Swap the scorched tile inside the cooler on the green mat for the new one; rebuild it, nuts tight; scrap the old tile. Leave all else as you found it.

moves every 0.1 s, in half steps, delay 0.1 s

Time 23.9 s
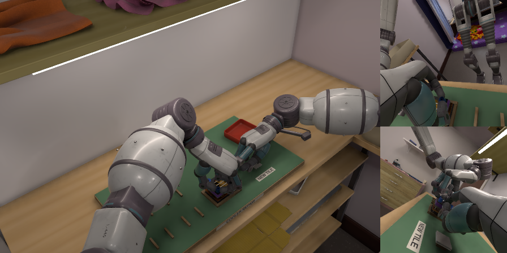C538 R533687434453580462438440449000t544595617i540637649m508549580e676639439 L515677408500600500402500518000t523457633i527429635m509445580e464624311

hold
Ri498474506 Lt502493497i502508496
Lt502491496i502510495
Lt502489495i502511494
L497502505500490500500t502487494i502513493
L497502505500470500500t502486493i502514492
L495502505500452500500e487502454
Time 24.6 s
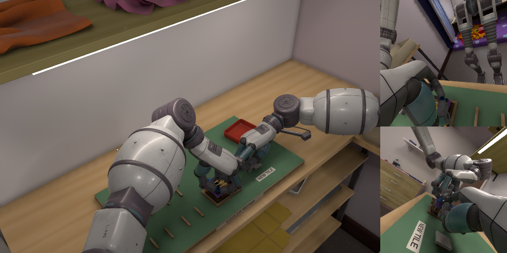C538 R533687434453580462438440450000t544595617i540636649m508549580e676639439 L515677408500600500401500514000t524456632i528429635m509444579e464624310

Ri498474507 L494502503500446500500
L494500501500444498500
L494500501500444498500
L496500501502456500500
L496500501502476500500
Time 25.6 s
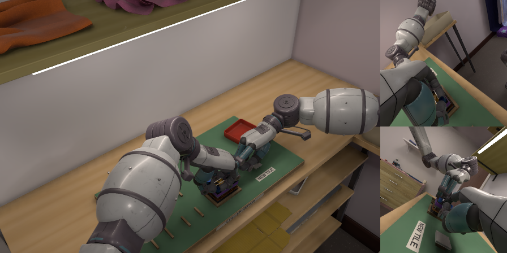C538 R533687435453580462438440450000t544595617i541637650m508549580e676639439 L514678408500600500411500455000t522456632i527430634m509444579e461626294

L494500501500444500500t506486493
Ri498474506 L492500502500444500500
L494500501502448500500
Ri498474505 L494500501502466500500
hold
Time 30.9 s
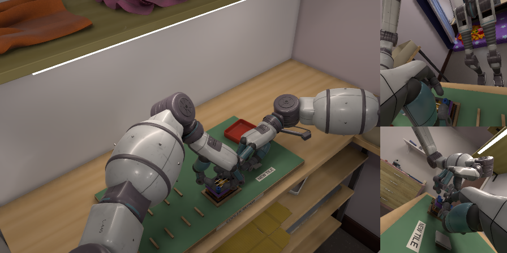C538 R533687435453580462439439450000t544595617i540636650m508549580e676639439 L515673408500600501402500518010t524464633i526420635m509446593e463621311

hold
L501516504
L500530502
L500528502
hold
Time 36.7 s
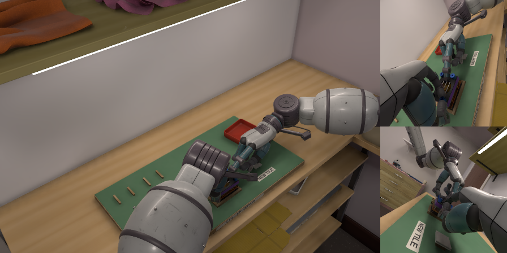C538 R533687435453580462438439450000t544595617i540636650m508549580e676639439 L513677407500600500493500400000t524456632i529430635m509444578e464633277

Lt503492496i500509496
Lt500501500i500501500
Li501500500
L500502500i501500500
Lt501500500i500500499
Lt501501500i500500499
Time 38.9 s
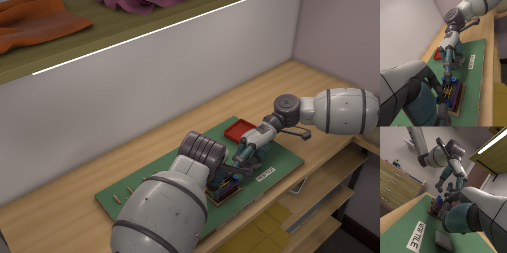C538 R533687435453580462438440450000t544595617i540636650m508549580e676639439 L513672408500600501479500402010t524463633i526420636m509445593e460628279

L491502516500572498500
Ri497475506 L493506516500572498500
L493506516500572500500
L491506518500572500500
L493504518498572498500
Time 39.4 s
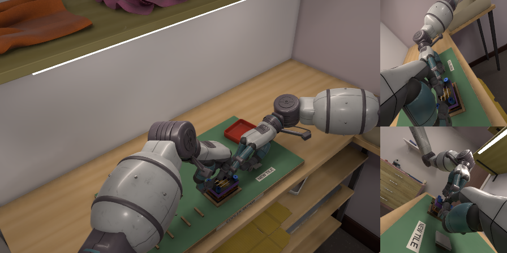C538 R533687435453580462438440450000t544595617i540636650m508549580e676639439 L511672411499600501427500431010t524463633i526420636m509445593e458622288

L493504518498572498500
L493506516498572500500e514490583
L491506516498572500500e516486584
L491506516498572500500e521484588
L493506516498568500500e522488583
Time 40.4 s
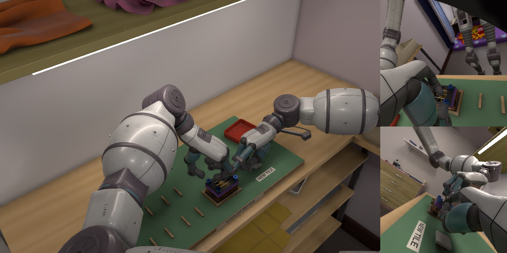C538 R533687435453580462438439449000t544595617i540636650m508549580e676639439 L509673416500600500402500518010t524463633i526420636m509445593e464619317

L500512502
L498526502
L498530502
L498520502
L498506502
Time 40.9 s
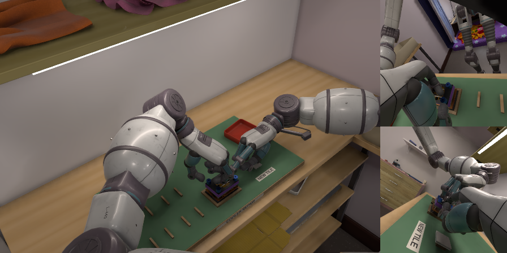C538 R533687435453580462438439450000t544595617i540636650m508549580e676639439 L509677416500600500402500518010t524463633i526420636m509445593e465621317

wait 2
Lt500498500i500504500
Lt500496500i501505500
Li501505500
Lt500497500i501506500
Lt500497500i500505500
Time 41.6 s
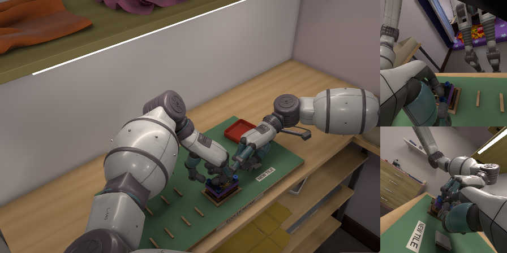C538 R533687435453580462438440450000t544595617i540636650m508549580e676639439 L509677416500600500402500518005t524460633i527425636m509445593e465621317

Lt500497500i500501500
Lt500497500
Lt501498499i501504498
Lt501493496i502511495m500500497
Lt502488493i503516491m500501496
Lt502486493i503516491
Ri497474506 Lt502485493i503516492m500500496
Lm500500496
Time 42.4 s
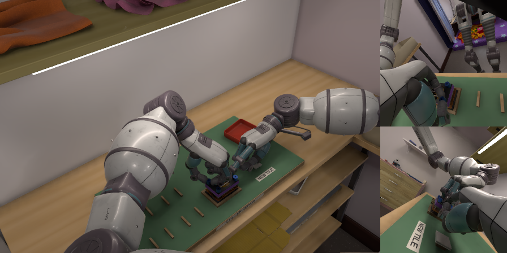C538 R533687435453580462438440450000t544595617i540636650m508549580e676639439 L509677416500600500402500518000t524457632i527429635m509446589e465621317

Lm500500496
Lm500500496
L496502503500498500500
L496502503500480500500i502515491m500500496
L494502503500460500500
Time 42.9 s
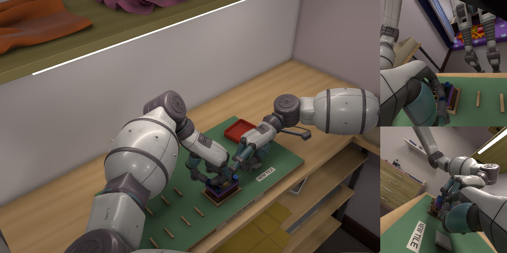C538 R533687435453580462438440450000t544595617i540636650m508549580e676639439 L509677416500600500402500518000t523456633i528430635m509446583e465621317

L494502503500448500500m500499497
L494502503500446500500e483504444
L494502501500444500500
L494500501502448500500
L496500501502466500500t506486493m500499499
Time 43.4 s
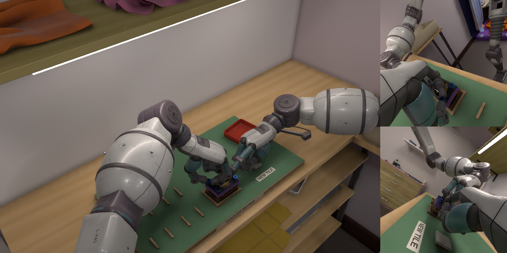C538 R533687435453580462438439450000t544595617i540636650m508549580e676639439 L508677416500600499403499478000t521456632i532430635m509445580e462623306

hold
hold
hold
L496502503500478500500t507486492
L494502501500458500500
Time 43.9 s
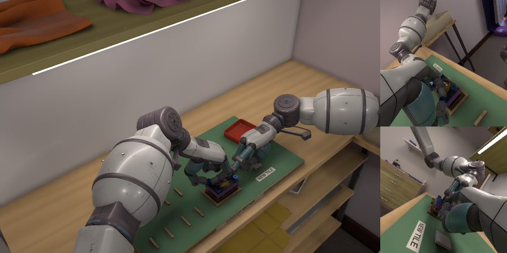C538 R533687435453580462438439450000t544595617i540636650m508549580e676639439 L508677416500600500407500463000t521456632i532430635m509444579e461623301

L494502499500446500500
L496500499500446500500e490496451
L496500499500446500500t507486493i498515491
L496500499502448500500
L496500501502466500500
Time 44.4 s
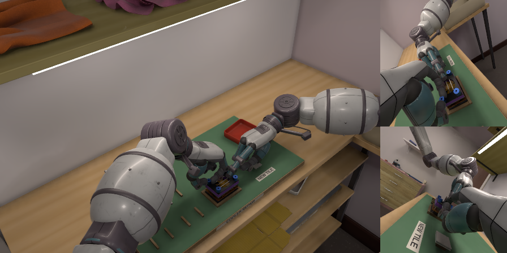C538 R533687435453580462438440450000t544595617i540636650m508549580e676639439 L507677415500600499429499429000t521455632i533431635m509444579e459623292

L498500500502484500500t509487493i496515491
hold
Ri498475506 Lt511486493
Li500514492
L494500501500488500500i502513493
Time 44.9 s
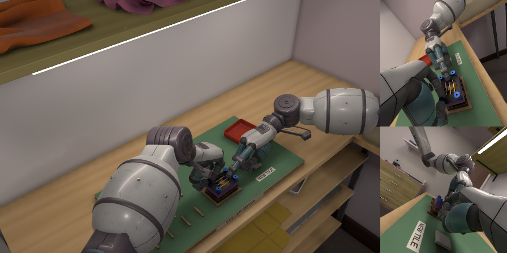C538 R533687435453580462438440450000t544595617i540636650m508549580e676639439 L508677415500600500441500419000t521456632i528431635m509444579e459624288

L494502499498468500500
L496502499498452500500t506485492i500515491
L496502499500446500500
L497502496500446500500i499516490
L499500496500446502500t507485493i495516489
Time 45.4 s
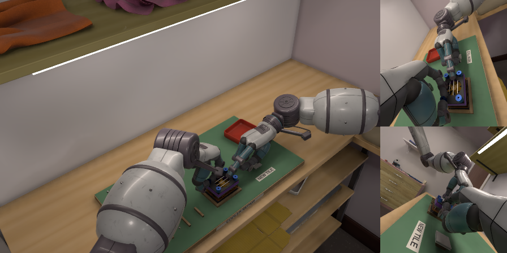C538 R533687435453580462438439450000t544595617i540636650m508549580e676639439 L506677415500600500465500406000t525456632i536432635m509444579e460626284

L502500498500456502500
Ri497474506 L498500498500474502500i502514493
hold
hold
hold
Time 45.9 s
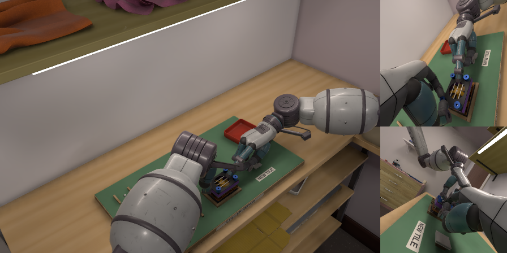C538 R533687435453580462438439450000t544595617i540636650m508549580e676639439 L506677415500600500494500400000t527456633i528430636m509444579e462630282

Lt504489495i501512493
Lt501496498i500504498
Lt500501500i499500500
hold
Lt500501500i500500499
Lt501501500i501500500
Lt501503500i501498500
Lt500508501i499492499m500501504
Lt498507500i498490499m500502508
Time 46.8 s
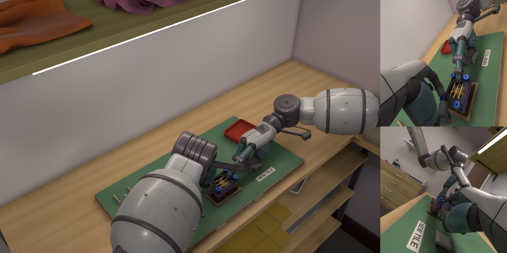C538 R533687435453580462438439450000t544595617i540636650m508549580e676639439 L507677414500600500494500400003t527459633i529427636m509444579e462630282

Lt498504500i497492499m500502509
Lt498500500i498499500m500501509
Lm500500506
Lt499499500m500499504
hold
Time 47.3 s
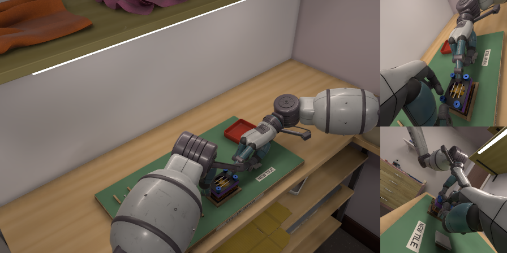C538 R533687435453580462438439450000t544595617i540636650m508549580e676639439 L506677414500600500494500400011t525464633i526419636m509446590e462630282

Lm500500501
Lm500500501
L499492504e494490503
L499476504
Ri498474506 L499468504500514500500
L502480502500536500500
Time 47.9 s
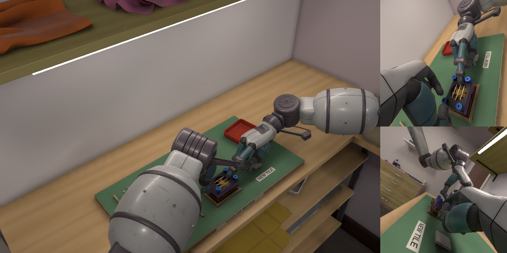C538 R533687435453580462438440450000t544595617i540636650m508549580e676639439 L507674415500600500493500400011t524464633i526420636m509446593e461629283

L500492502500556500500
L501500504500566498500
L499502504500570498500
L499504506498572498500
L499504504498572498500
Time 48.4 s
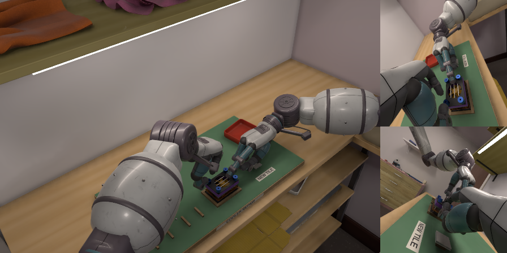C538 R533687435453580462438440450000t544595617i540636650m508549580e676639439 L507672415499600501446500416011t524464633i526420636m509446593e458622286

L501504506498572498500
L501506504500572498500
L503506506500572498500
L501506504498572500500e512494571
L503506504498572500500
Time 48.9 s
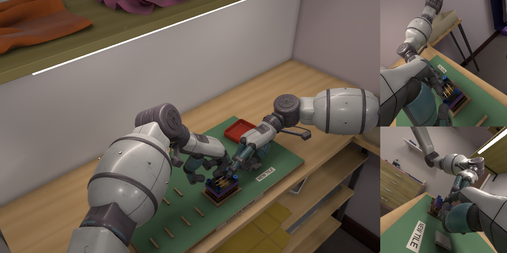C538 R533687435453580462438440450000t544595617i540636650m508549580e676639439 L508672415500600501407501463011t524464633i526420636m509446593e459621299

L503506506498572500500
L503506506498572500500
L501504504498556500500e517486564
L500504502496530501500
hold
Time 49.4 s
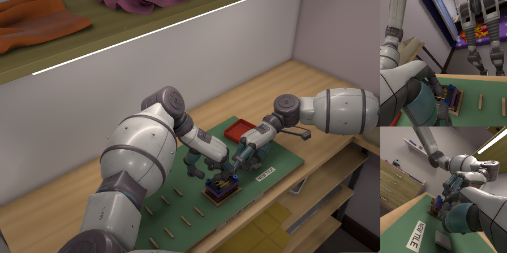C538 R533687435453580462438439450000t544595617i540636650m508549580e676639439 L509673416501600501401500517011t524464633i526420636m509446593e463619316

L498504500
Ri497474506
L499504504500500500500
L498518502
L498532502
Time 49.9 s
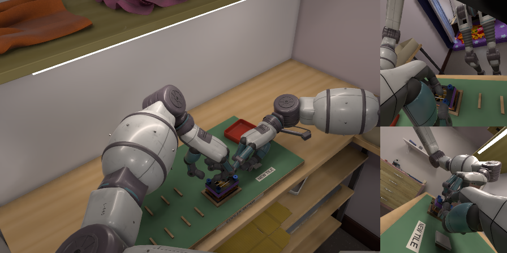C538 R533687435453580462438439450000t544595617i540636650m508549580e676639439 L509673416500600500402500518011t524464633i526420636m509446593e464618317

L498528500
L498512502
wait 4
Li500501500
L498504502
hold
hold
Lt500499500i500502500
Lt500496500i501505500
hold
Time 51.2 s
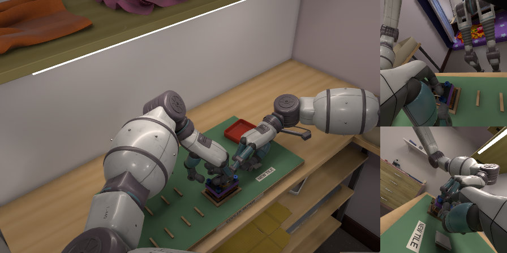C538 R533687435453580462438440450000t544595617i540636650m508549580e676639439 L509677416500600500402500518010t524464633i526421635m509446593e465620317

Lt500496500i501505500
Lt500497500i500505500
Li499500500
Lt500497500
Ri498474506 Lt500496500
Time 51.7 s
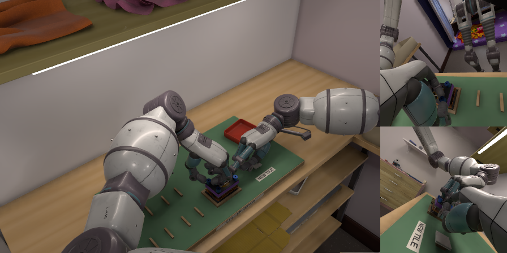C538 R533687435453580462438440450000t544595617i540636650m508549580e676639439 L509677416500600500402500518002t524458633i527426635m509445593e465620317

Lt500499500i500499500
Lt500495497i501506497m500500498
Lt501489494i502513494m500501496
Lt502484491i503517491
Li503515492m500500496
Lt502484492i503515492m500500496
Lm500500496
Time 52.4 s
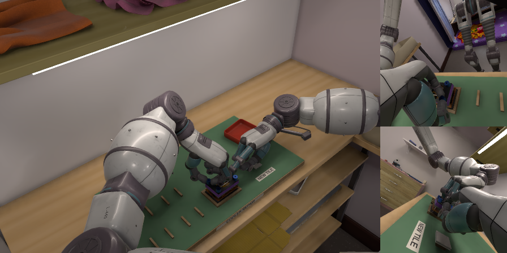C538 R533687435453580462438439450000t544595617i540636650m508549580e676639439 L509678416500600500402500518000t524455632i527428634m509446588e465620317

Lm500500496
Lt503484492m500500496
hold
Lm500500496
hold
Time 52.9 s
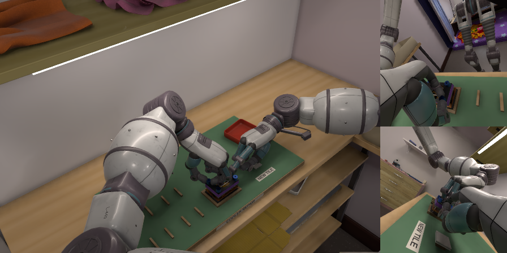C538 R533687435453580462438439450000t544595617i540636650m508549580e676639439 L509678416500600500402500518000t524455632i527428634m509446582e465620317

L500500500
Lm500498498
hold
hold
L498500500500478500500
L496500501500458500500
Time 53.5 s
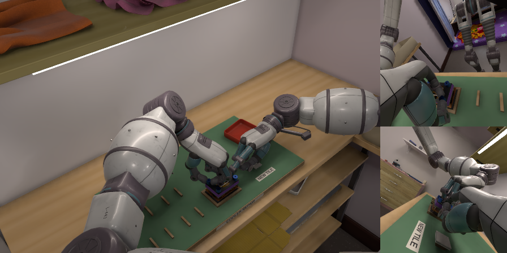C538 R533687435453580462438439450000t544595617i540636650m508549580e676639439 L509678416500600500402500518000t524455632i527429634m509444578e465620317

L496500501500446500500e483506444
L496500501500446500500
Ri497475506 L496500501500444500500
L496500501502448500500
L496500503502466500500
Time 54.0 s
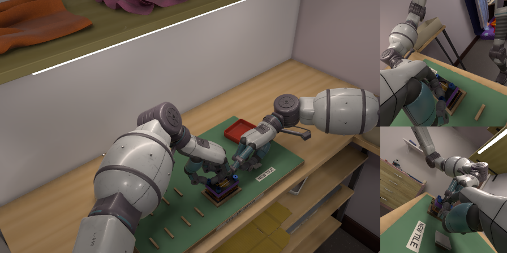C538 R533687435453580462438439450000t544595617i540636650m508549580e676639439 L508678415500600499404499473000t521455632i528429634m509444578e462622306

hold
hold
hold
L496500503500478500500
L494500503500456500500e490496459
